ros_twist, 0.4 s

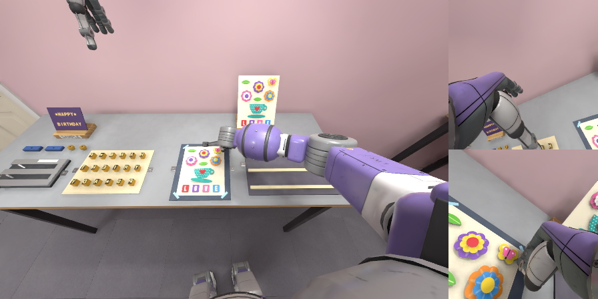R 536 -102 22, 0 0 -100, 98 -18 0, 0, tips 21 44 80, 18 47 124, 6 44 75, -10 40 66. L 552 182 492, 0 0 -100, -100 0 0, 96, tips 15 12 123, 21 -106 124, 4 -106 125, -13 -107 122. Base. Head -11 52. Camera 86 -15 596, 61 -12 -78, -20 -98 0

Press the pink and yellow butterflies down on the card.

right_twist: {linear: {x: 0.027, y: 0.050, z: 0.014}, angular: {x: 0.00, y: 0.00, z: 0.00}}
right_gripper: {position: 0.000}
right_thumb: {thumb_x: 0.000, thumb_y: 0.000, thumb_z: 0.000}
right_index: {index_x: 0.000, index_y: 0.000, index_z: 0.000}
right_middle: {middle_x: 0.000, middle_y: 0.000, middle_z: 0.000}
right_ring: {ring_x: 0.000, ring_y: 0.000, ring_z: 0.000}
left_twist: {linear: {x: 0.000, y: 0.000, z: 0.000}, angular: {x: 0.00, y: 0.00, z: 0.00}}
left_gripper: {position: 0.096}
left_thumb: {thumb_x: 0.000, thumb_y: 0.000, thumb_z: 0.000}
left_index: {index_x: 0.000, index_y: 0.000, index_z: 0.000}
left_middle: {middle_x: 0.000, middle_y: 0.000, middle_z: 0.000}
left_ring: {ring_x: 0.000, ring_y: 0.000, ring_z: 0.000}
cmd_vel: {linear: {x: 0.000, y: 0.000}, angular: {z: 0.000}}
head: {pan: 0.00, tilt: 0.00}
